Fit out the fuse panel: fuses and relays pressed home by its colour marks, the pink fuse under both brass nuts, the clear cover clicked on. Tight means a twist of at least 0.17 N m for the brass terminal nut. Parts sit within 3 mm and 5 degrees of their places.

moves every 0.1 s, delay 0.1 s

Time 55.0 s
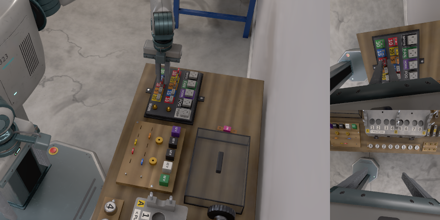C551 R425695353500600500468500405128e363659304 L499766504500600500598500478017e485680586

L490481453
L488487440e533489444
L486493433e535492433
L485497430e533494428
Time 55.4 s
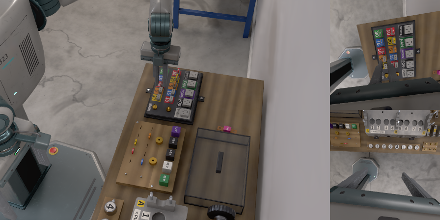C551 R425695353500600500468500405128e363659304 L497760492500600500598500478017e492677575

L484498430e529497426
L484499430e524498425
L484499430
L485500430
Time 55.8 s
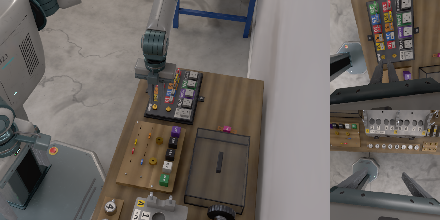C551 R425695353500600500468500405128e363658304 L493759470500600501598500478017e502675552

L485499429
L485499429
L484499430
L484500431e499501429
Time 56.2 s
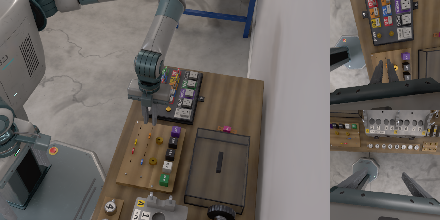C551 R425695353500600500468500405128e363659304 L488759447500600501598500479017e506675528

L485504433
L487509438
L489519453
L493526469
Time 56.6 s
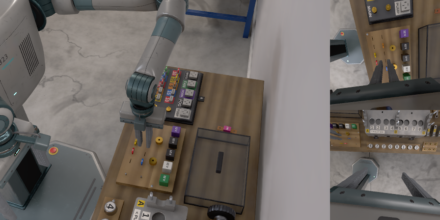C551 R425695353500600500468500405128e363658304 L484760425500600501598500478017e505676506

L496527485
L498523494
L499514499
hold
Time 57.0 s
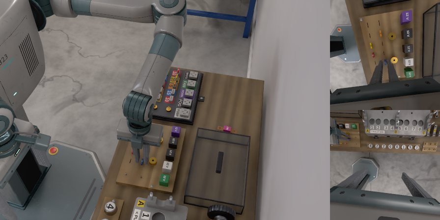C551 R425695353500600500468500405128e363658304 L482768417500600500598500478017e504682497

hold
hold
hold
L500499502500500500483
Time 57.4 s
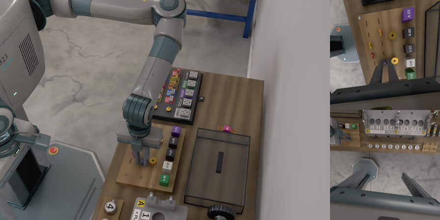C551 R425695353500600500468500405128e363658304 L482770417500600500598500478017e504683497

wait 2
L499499501
L499498501
L500492501
L501484502
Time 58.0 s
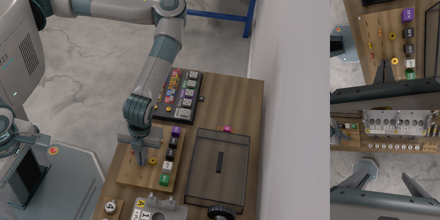C551 R425695353500600500468500405128e363658304 L482770417500600500598500478004e504683497

L503474510
L506468521
L512471538
L518479552
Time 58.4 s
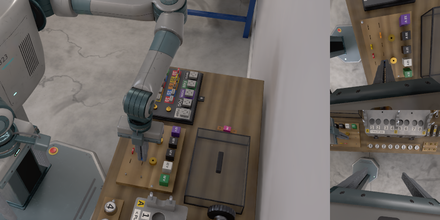C551 R425695353500600500468500405128e363658304 L483764419500600500598500478004e505679500

L521489563e506491565
L523495568e503494569
L523498570e499495569
L523499570
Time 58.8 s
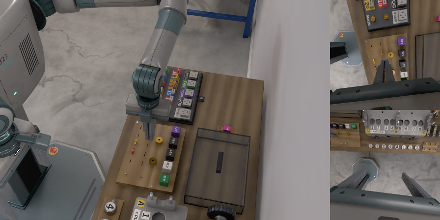C551 R425695353500600500468500405128e363658304 L490759437500600500598500478004e506675519

L523499569
L523499570
L523500570
L523500570e481500569
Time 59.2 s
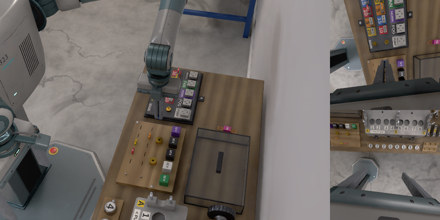C551 R425695353500600500468500405128e363659304 L497759458500600500598500478004e504675542

L523501568
L522502565
L518506557
L515510547
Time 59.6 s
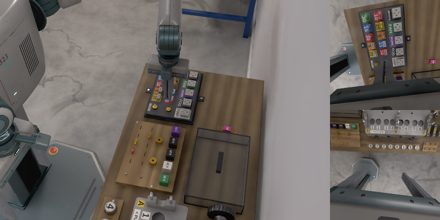C551 R425695353500600500468500405128e363659304 L505759480500600500598500478004e498676564

L510513533
L506514520
L503510510
hold
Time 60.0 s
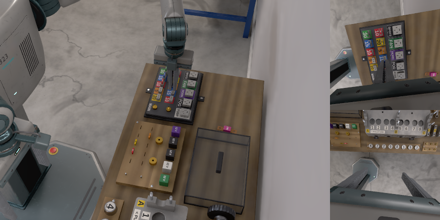C551 R425695353500600500468500405128e363659304 L509763492499600500598501478004e493679574

L500502502
hold
L499500501
hold
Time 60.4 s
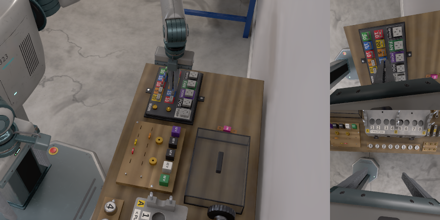C551 R425695353500600500468500405128e363659304 L509765493500600500598500478004e492679575

hold
L499502500
L499504500
L499507501
L499508501
L499510501
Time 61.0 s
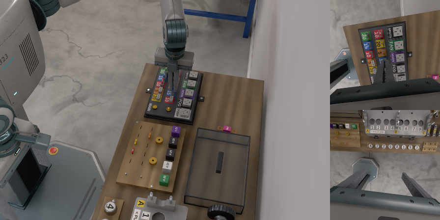C551 R425695353500600500468500405128e363659304 L509766493500600500598500478004e493680575

L499512501
L499515501
L499516501
L499510501e501503499
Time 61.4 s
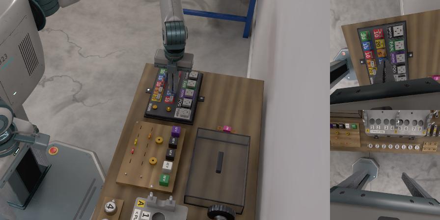C551 R424695353500600500468500405128e363659304 L509767493500600500598500478004e493681574

L499506501e501499499
L499501501
L499498501
L499497501
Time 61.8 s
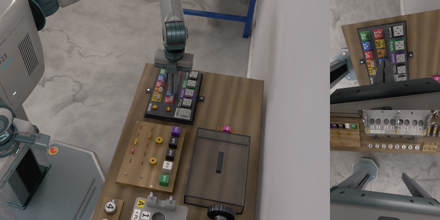C551 R425695353500600500468500405128e363658304 L509767493500600500598500478004e493680574

hold
hold
hold
hold
L499498501
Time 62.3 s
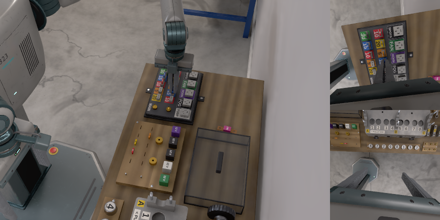C551 R425695353500600500468500405128e363658304 L509767493500600500598500478004e493680574

L499499501500500500513
L499500501
hold
hold
L500499500
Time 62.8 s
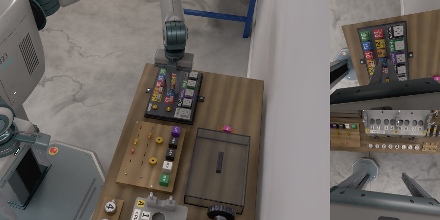C551 R425695353500600500468500405128e363658304 L509767493500600500598500478017e493680574

L499492500
L498485498
L493479487
L487477472
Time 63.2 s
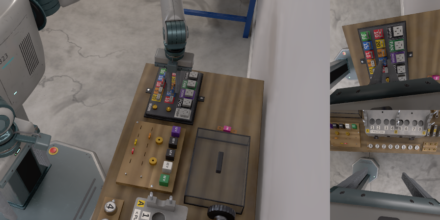C551 R425695353500600500468500405128e363658304 L509766493500600500598500478017e493679574

L480481456
L476487444e523492447
L473493437e524493439
L471497435e522494434
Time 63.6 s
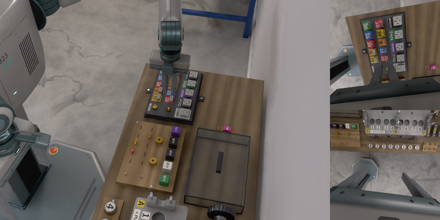C551 R425695353500600500468500405128e363658304 L504760482500600500598500478017e497677565

L470499434
L470500435
L472503436
L474509441
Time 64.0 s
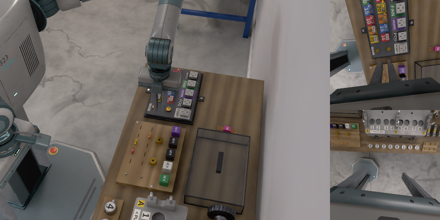C551 R425695353500600500468500405128e363659304 L495759461500600501598500478017e504675543

L480518455
L486526471
L492527486
L496523495e501513490
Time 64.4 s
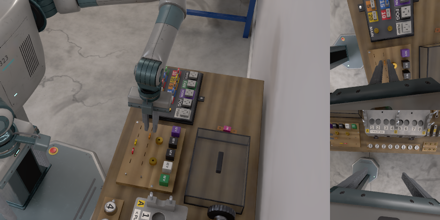C551 R425695353500600500468500405128e363659304 L489764444500600501598500479017e507679525

L499514499
L499507500
hold
hold
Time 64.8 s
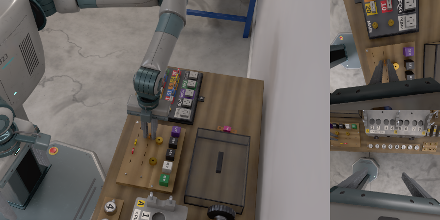C551 R425695353500600500468500405128e363658304 L488770443500600500598500478017e507682523

hold
hold
L499499502499500500483
hold
hold
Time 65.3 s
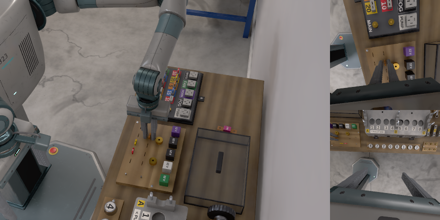C551 R425695353500600500468500405128e363658304 L488770443500600500598500478005e507682523

L500499501
L500496501
L500489501
L501480505
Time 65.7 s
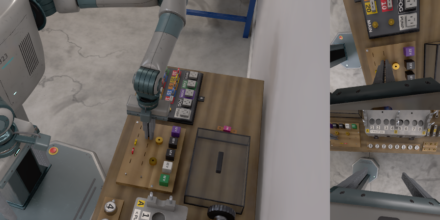C551 R425695353500600500468500405128e363658304 L488770443500600500598500478004e507682524

L502470513
L504469527
L507475544
L509484558501500500500
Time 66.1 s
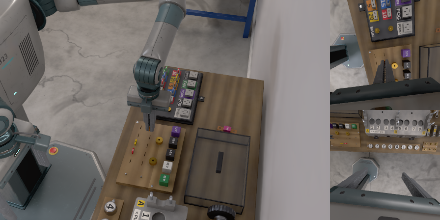C551 R425695353500600500468500405128e363658304 L489762447500600499598500478004e506677528

L511492566e488493565
L511496569
L511498570
L510500568
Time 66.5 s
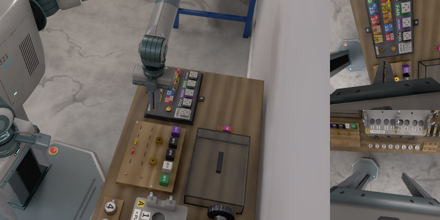C551 R425695353500600500468500405128e363659304 L493759467500600500598500478004e503675548

L510502566
L509505560e474505559
L508509551e477506547
L506512539e482507534
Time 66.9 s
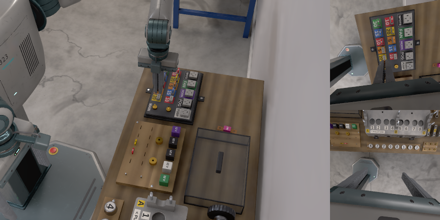C551 R425695353500600500468500405128e363659304 L496760487500600500598500478004e495676569

L503514525e489507521
L502512514
L500508506
hold
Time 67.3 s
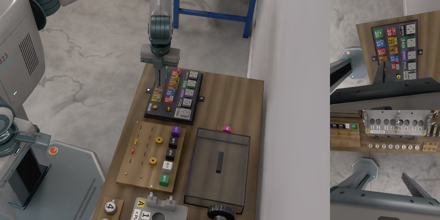C551 R425695353500600500468500405128e363658304 L497764495500600500598500478004e490678578

hold
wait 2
L500501500
L500504500
L500506500
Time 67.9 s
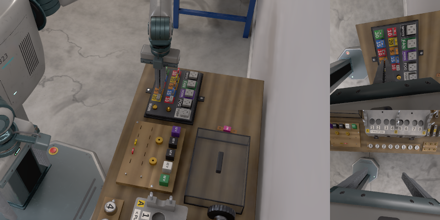C551 R425695353500600500468500405128e363658304 L497765496500600500598500478004e490679579

L500508501
L500510501
L500512501
L500515501
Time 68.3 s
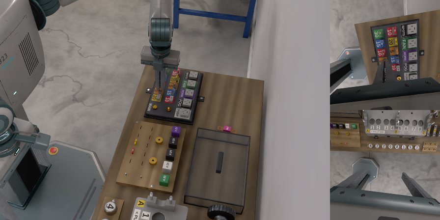C551 R424695353500600500468500405128e363658304 L497766496500600500598500478004e490680578

L500516501
L500510501
L500506501
L500501502
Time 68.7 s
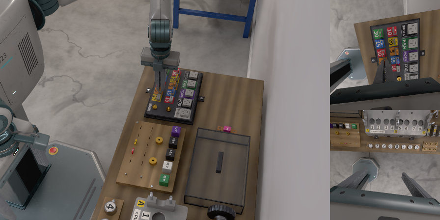C551 R424695353500600500468500405128e363658304 L497767496500600500598500478004e491681578

L500498501
L500497501
hold
hold
